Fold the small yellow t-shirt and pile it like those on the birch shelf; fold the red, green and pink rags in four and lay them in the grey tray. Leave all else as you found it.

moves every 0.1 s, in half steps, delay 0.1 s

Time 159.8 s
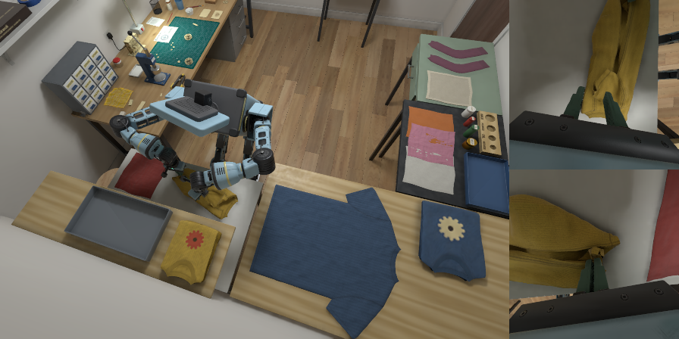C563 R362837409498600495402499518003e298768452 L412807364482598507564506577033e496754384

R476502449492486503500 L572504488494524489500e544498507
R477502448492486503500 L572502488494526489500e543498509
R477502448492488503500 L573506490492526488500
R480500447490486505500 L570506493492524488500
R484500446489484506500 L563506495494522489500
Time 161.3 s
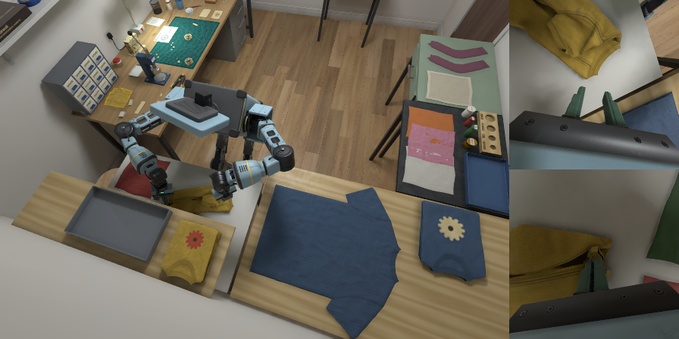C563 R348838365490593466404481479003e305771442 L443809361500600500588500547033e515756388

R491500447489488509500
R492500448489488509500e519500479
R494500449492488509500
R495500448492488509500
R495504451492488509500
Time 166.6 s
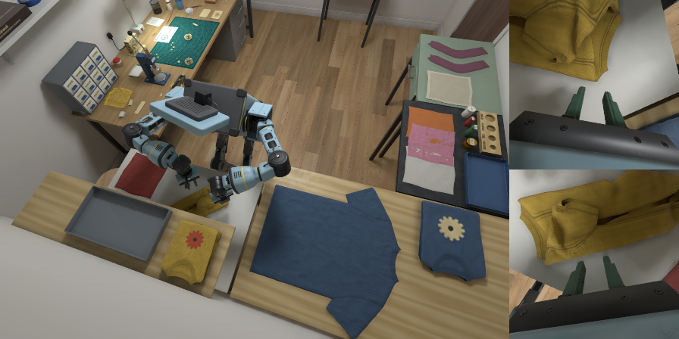C563 R391820384496599488412491454033e326758430 L436825363500600500588500547033e510761384

R570522535511500496500 L493518502e490502496
R569526534511500496500 L494518500
R564526530510500495500 L494516500
R558524525508500497500e541512480 L493514502
R544520520505500497500e533506487 L494510500
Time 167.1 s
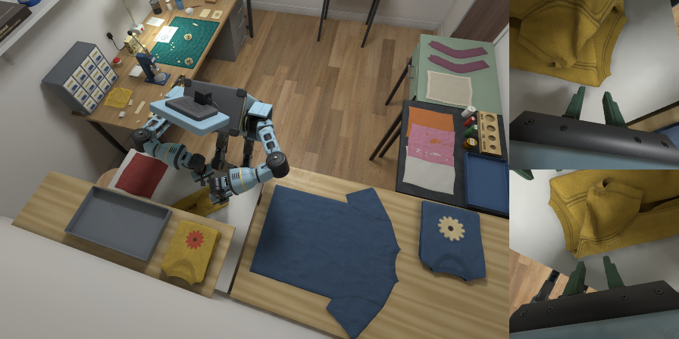C563 R409826393499600497412498453033e337761423 L435830363500600500588500547033e508762383

R528514511504500498500 L497506500
R512506505
R504502501 L499502501
hold
R500500500
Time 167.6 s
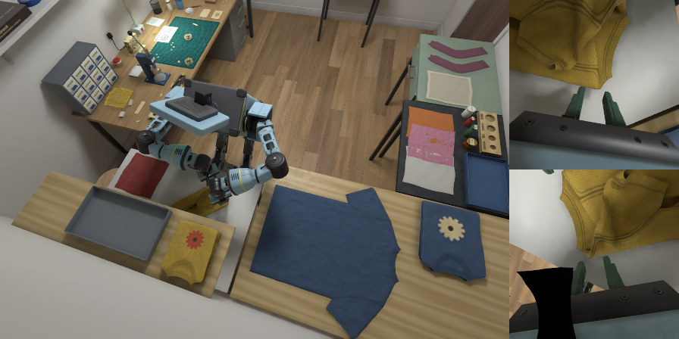C563 R415829396500600500412500453033e343762421 L434831363500600500588500547033e507763383

R500502500
R500510500 L500508500
R500520500 L499518499500502500500
R501534501 L497528500
R501546501 L497536500
R501550501 L499540501
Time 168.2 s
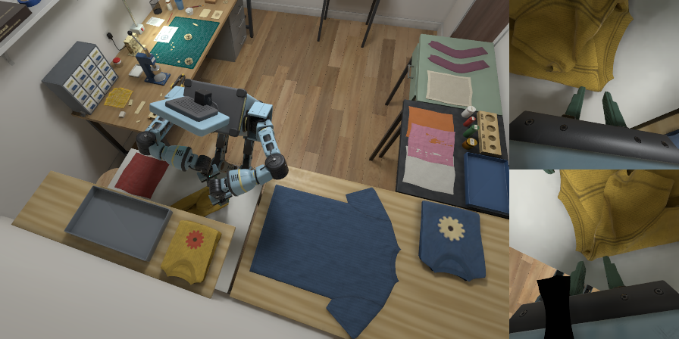C563 R415834396500600500412500453033e343766420 L433836363500600500589500546033e506766382

R503544500 L499538499e491512495
R501534501 L499528499499500499500
R501522501 L500518500
R501512501
hold
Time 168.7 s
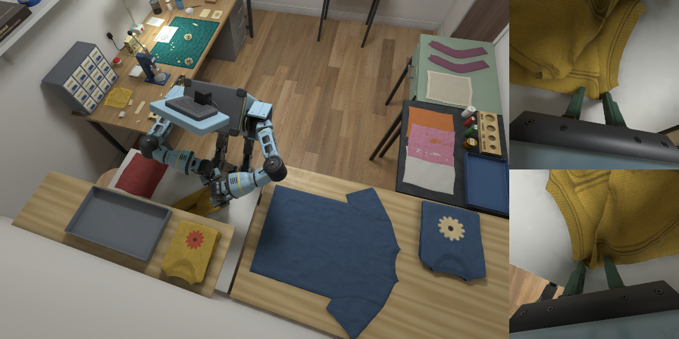C563 R415843396500600500412500453033e344770419 L433843363500600500589500546033e505768381

hold
hold
R500502500
R500504500
hold
hold
R500504500501500499494 L500504500501500499494
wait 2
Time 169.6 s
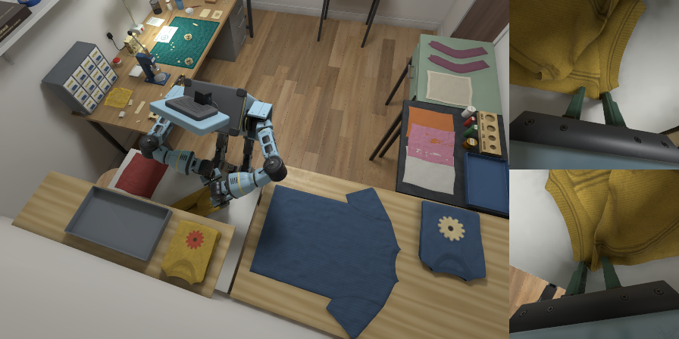C563 R415844396500600500412500453027e344771419 L433843363500600500589500546027e505768381

L501502501
R500504500500500500494 L501502501500500500494
hold
hold
hold
R500504500500500500494 L501502499501500499494
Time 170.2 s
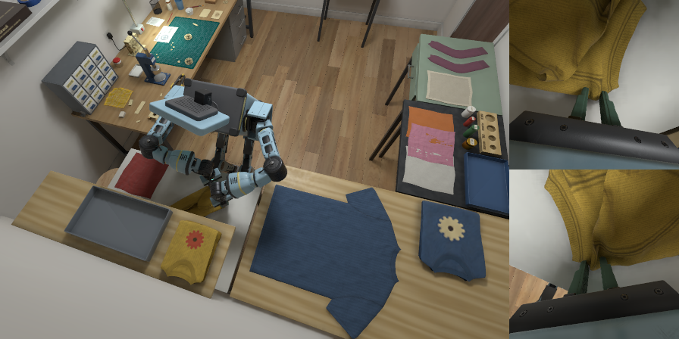C563 R415844396500600499412500453022e344771419 L433843363500600499589500546022e505768381

hold
hold
hold
R501504501501500499494 L501504501500500500494
hold
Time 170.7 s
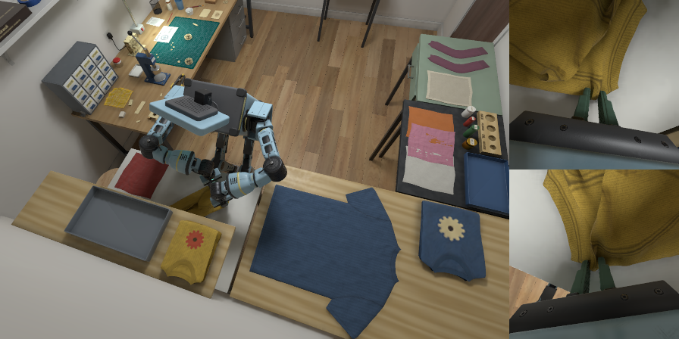C563 R415844396500600499412500453012e344771419 L433843363500600500589500546011e505769381

hold
hold
R500504500501498501494 L500502500501500499495
R500504500501498501494 L500502500501500499495
hold
hold
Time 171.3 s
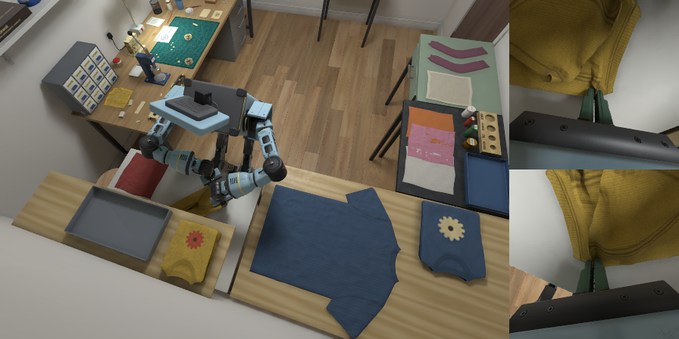C563 R415844396500600500412500453004e344771419 L433843363500600500589500546005e505769381

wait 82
R500502500
R497496500 L501498499500498500500
R496490499500498497500 L500490497501496501500
R493480496499494499500e489484506 L496480496501496501500e501496501
R488472495499492499500e488478508 L494472495501494501500e497486503
R484466491497492497500 L493468496501492501500
